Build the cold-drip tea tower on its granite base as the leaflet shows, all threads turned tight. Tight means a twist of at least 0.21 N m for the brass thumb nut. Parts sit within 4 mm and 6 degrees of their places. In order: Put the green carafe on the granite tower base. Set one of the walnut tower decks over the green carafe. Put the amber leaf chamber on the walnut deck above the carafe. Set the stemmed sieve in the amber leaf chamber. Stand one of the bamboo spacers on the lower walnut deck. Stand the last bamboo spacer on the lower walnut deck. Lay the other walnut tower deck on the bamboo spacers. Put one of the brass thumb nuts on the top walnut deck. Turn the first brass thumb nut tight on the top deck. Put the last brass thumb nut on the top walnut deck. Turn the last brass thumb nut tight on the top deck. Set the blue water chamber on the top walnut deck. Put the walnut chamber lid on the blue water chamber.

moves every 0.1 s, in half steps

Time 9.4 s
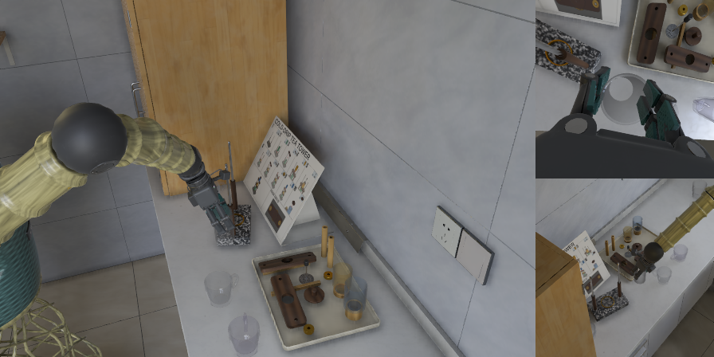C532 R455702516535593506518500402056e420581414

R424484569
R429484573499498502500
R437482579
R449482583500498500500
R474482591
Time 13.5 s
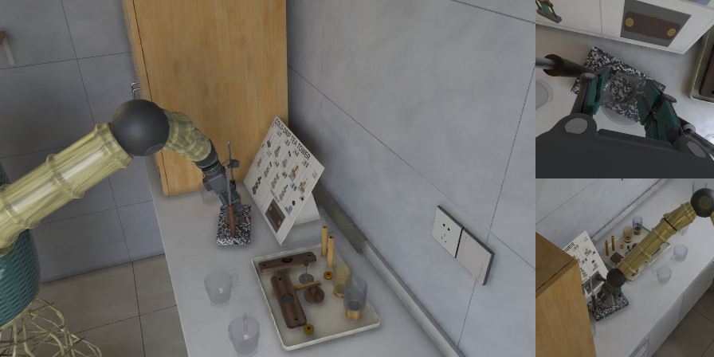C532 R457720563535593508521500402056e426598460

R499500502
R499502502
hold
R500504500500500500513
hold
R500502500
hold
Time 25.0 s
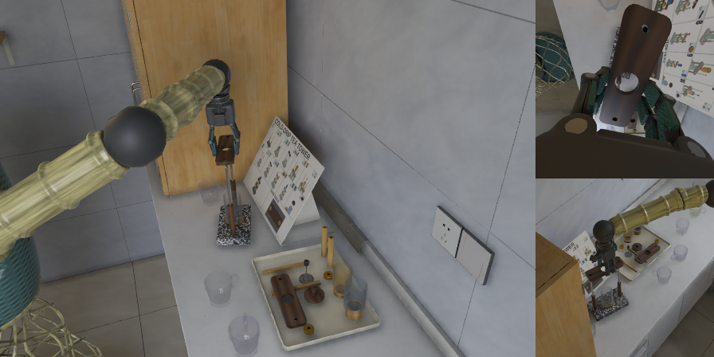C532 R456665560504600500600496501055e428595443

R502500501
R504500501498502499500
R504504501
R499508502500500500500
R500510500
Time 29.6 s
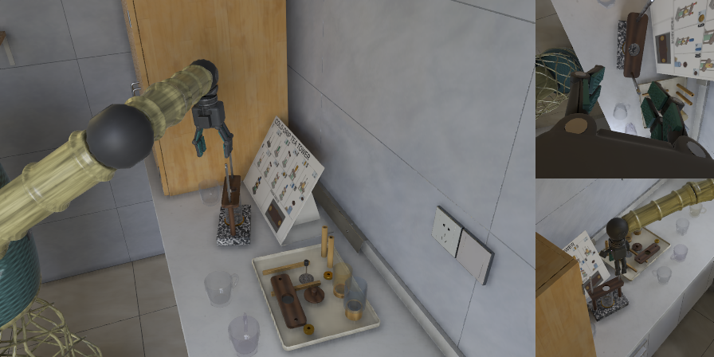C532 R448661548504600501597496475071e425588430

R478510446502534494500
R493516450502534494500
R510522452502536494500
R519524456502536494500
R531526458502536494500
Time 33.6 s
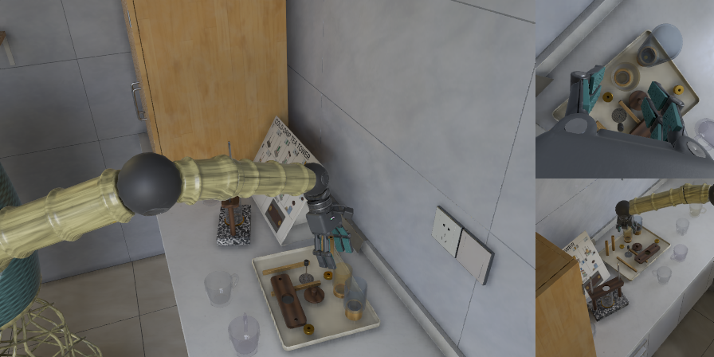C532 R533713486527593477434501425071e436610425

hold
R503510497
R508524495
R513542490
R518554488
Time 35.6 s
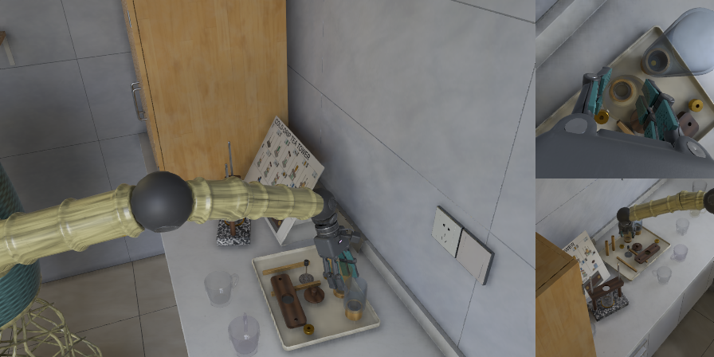C532 R539730482528593476434501425052e440622427

R499500502499500502500
hold
hold
hold
hold
R500486500
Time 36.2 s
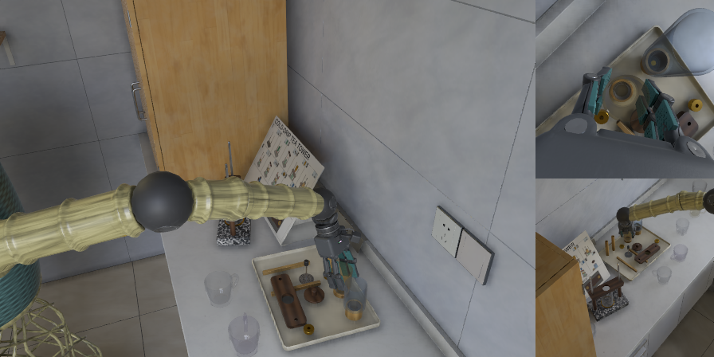C532 R539730482527593476434500425052e440622427

R497468501
R492442503500498500500
R481426510500496500500
R458426525500490500500
R435436535500486500500
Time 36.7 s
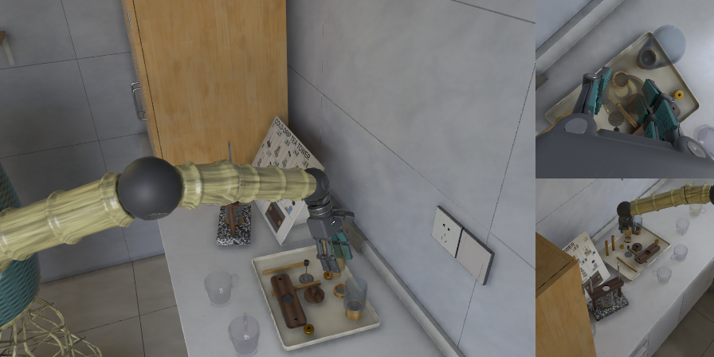C532 R532714486529593478438500421052e437612424

R424444541500484500500
R421446543499484502500
R419448544499484502500
R419448544499484502500
R419450544499482502500
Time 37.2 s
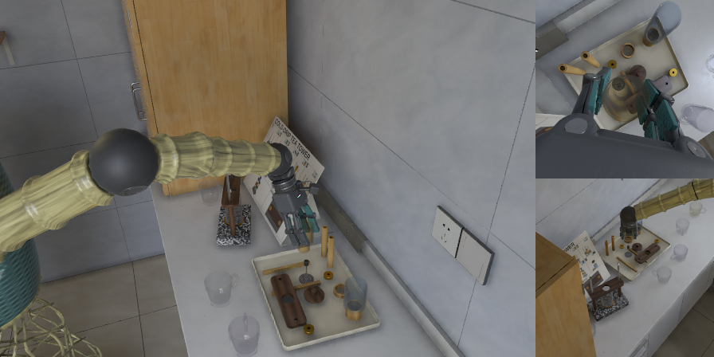C532 R510699497532593482452500412052e429595420

R421450544501482503500
R421450544501484503500
R421448544499484502500
R419448544499482502500
R418450546500482500500
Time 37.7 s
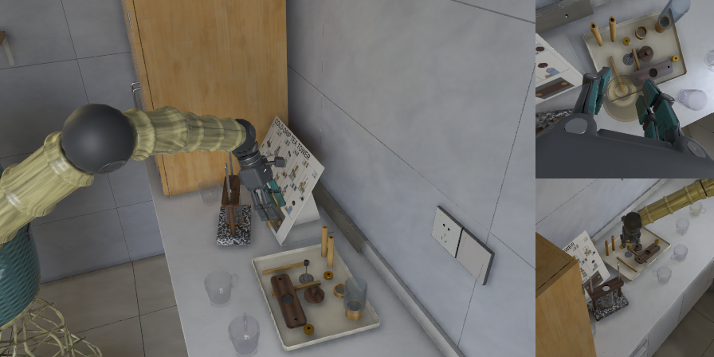C532 R489685509534593488467500406052e421583418

R420450546500484500500
R421450544499484502500
R421448544499482502500
R421448544499482502500
R420448546501484503500
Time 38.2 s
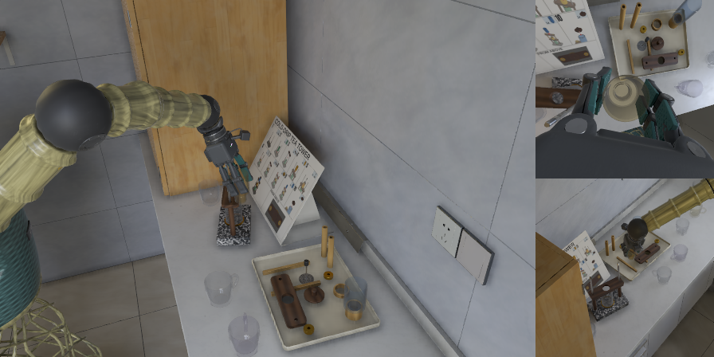C532 R467672521535593494483500401052e414572419

R420452546502484501500
R423454550500482500500
R423456554499480502500
R428460564499478502500
R436470572500478500500
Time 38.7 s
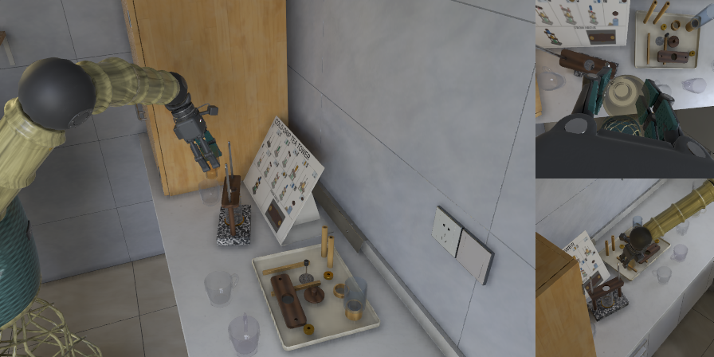C532 R446660537536593500501500400052e407565424

R457492584500478500500
R482514592501478503500
R510540585501482503500
R530560572502486501500
R544574553503488499500
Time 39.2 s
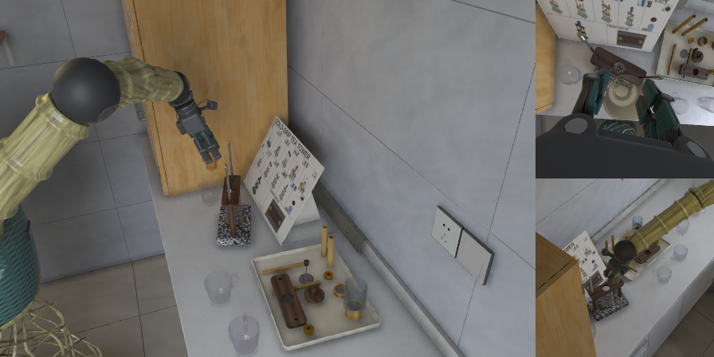C532 R445667557534594505517500401052e411571442

R548580536501492498500
R548580521501496498500
R543570510503498499500
R533554502
R524534499
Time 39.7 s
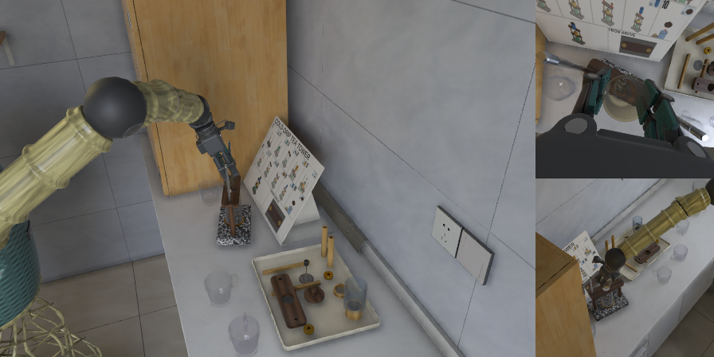C532 R457687563534594508521500402052e419583450

R511514498
R503504499
hold
hold
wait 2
R499500497
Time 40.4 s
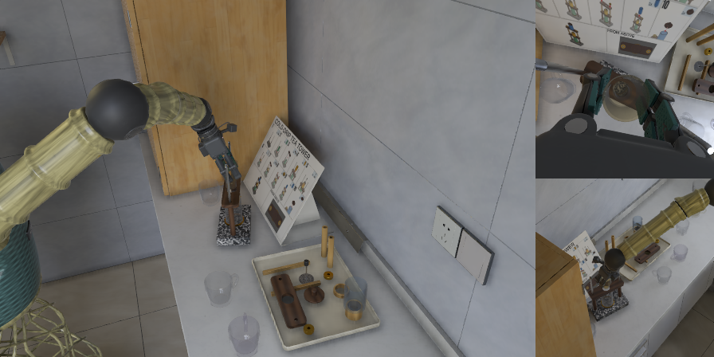C532 R458688563534594508521500402052e420584450

hold
hold
hold
R499500502
R499504502
R497508501501500498500
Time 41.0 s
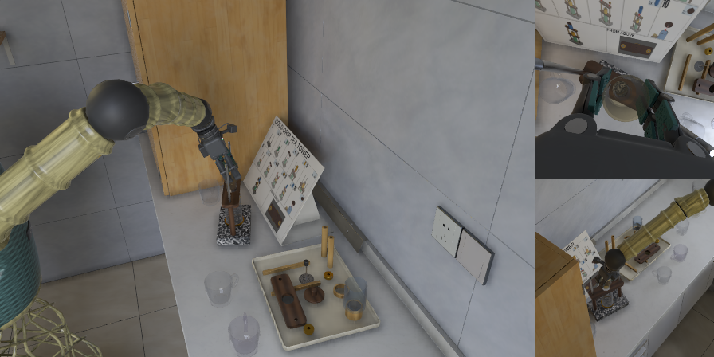C532 R458689563535593508521500402052e420584450

R497510501
R497510501
R500510500
R500510500
R500508500
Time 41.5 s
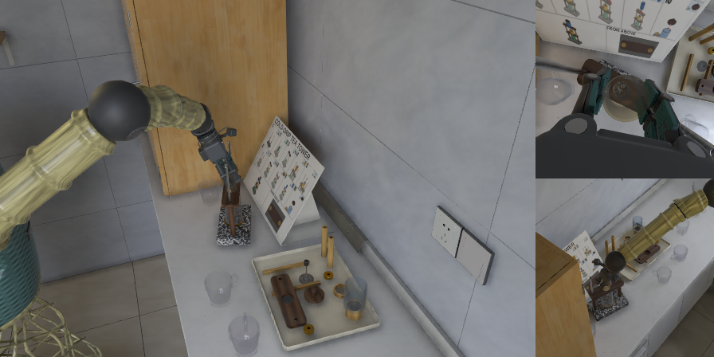C532 R458692563535593508521500402052e421585451

R500504500
hold
hold
R498512499
R497524501
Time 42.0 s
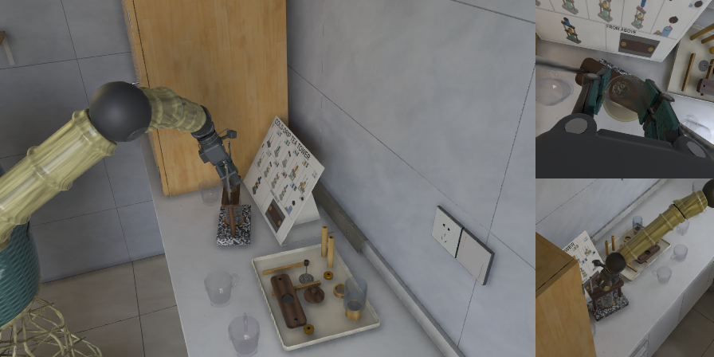C532 R457695562535593508521500402052e421586452

R499528502
R502522501
R501512498
R498504499500500500513
hold
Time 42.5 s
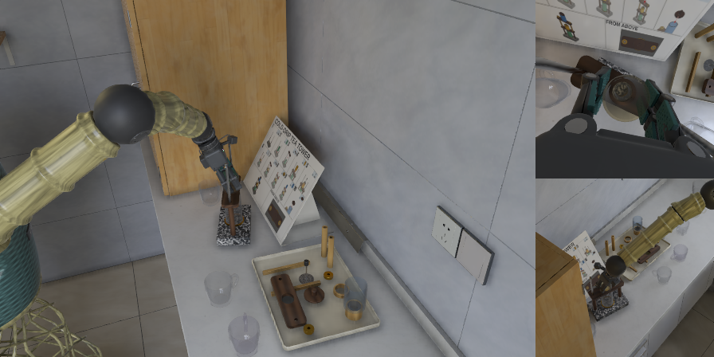C532 R458699563535593508521501402055e422588453

hold
hold
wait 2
R494486498
R488468498
R479444494
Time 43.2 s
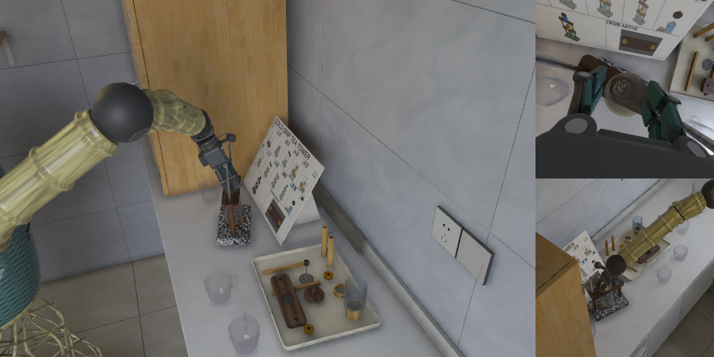C532 R457697562535593508521500402065e421586452

R471424493
R464410493
R463404490
R460402487
R461402485500500500484
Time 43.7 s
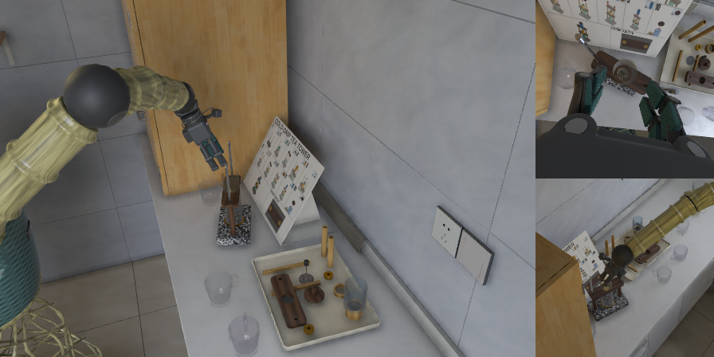C532 R448674560535593508521501402065e413573444

R461404479
R465414467497498501465
R496450445
R531490426499496502500
R557522419
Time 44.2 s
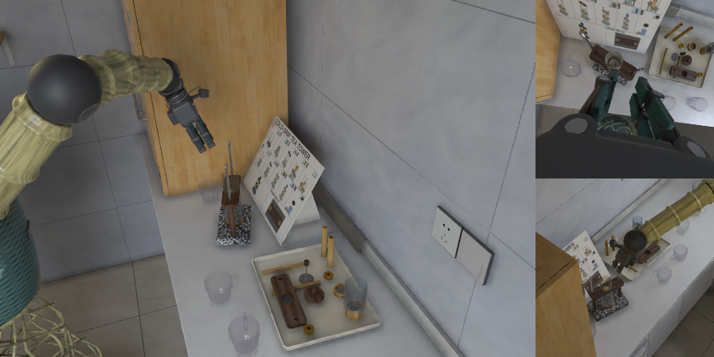C532 R443654547535593509523500403030e408566428

R569534426499496502500
R569540432
R570542435500496500500
R572542436
R575544434498498499500
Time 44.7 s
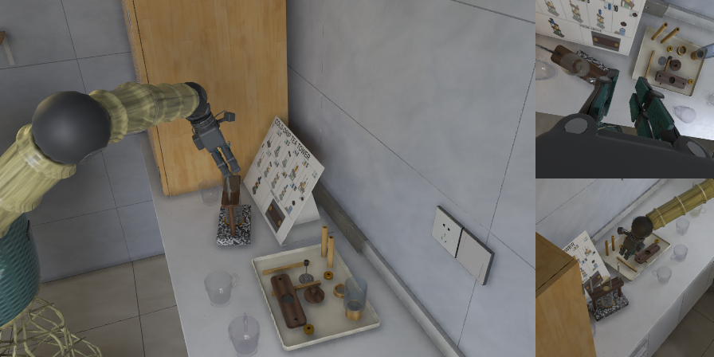C532 R461664530534594510527501404030e415576411

R573542438498496499500
R572542440500496500500
R571544437500496500500
R574544436
R573544438500498500500
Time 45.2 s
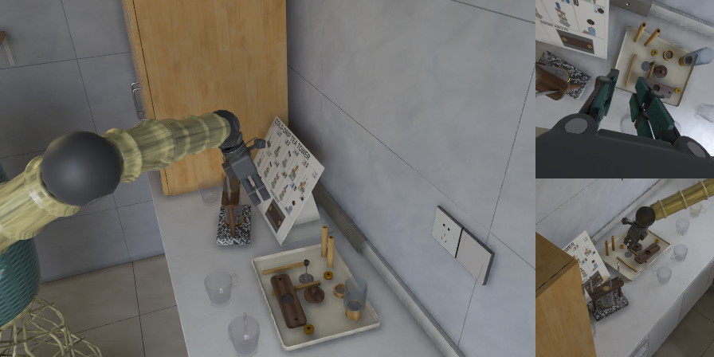C532 R481676512533594511530500405030e421587398

R572546440500496500500
R570556446
R569564456
R562576466498498499500
R555582479
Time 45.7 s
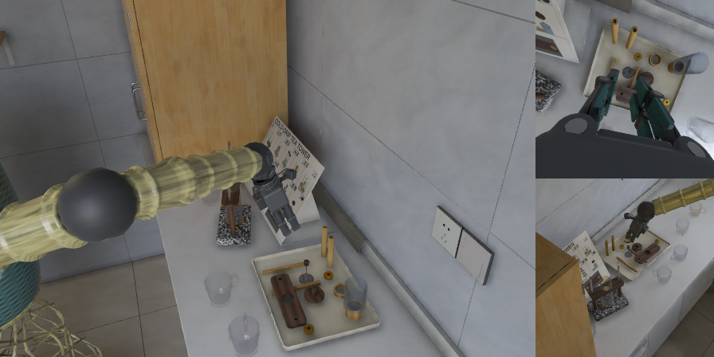C532 R502694497532594511532500405030e426600392

R547582490501498498500
R539576500
R524558505
R512538507
R505516504
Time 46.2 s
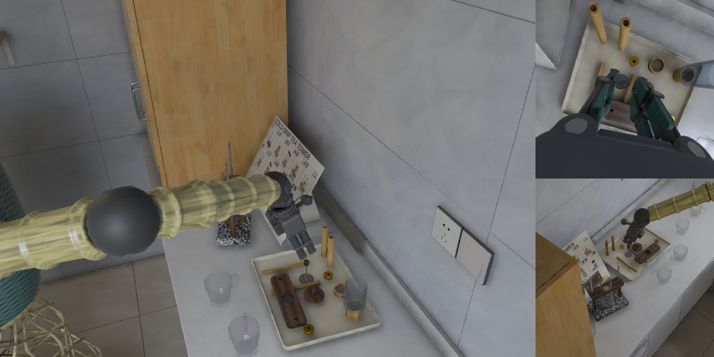C532 R512713495532594512533500406030e432610397

hold
hold
hold
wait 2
R499498504
hold
